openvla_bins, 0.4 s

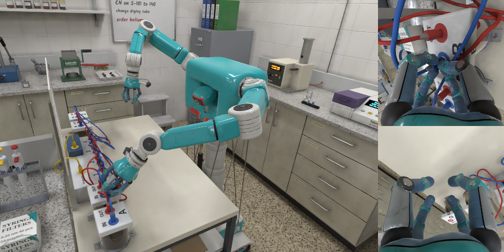R -311 -140 1298, -18 87 45, -80 14 -59, 34, tips 0 -24 123, 24 0 123, 0 24 123, -24 0 124. L -258 201 770, -69 71 14, 26 6 96, 3, tips 0 2 119, 15 0 121, 0 -15 121, -6 0 121. Base. Camera 649, 4 -90 -44

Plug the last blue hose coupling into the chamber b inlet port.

128 128 128 128 128 128 70 128 128 128 128 128 128 128 128 128 128 128 128 128 128 129 126 128 129 0 128 128 128 128 128 128 128 128 128 128 128 128 128 128 128
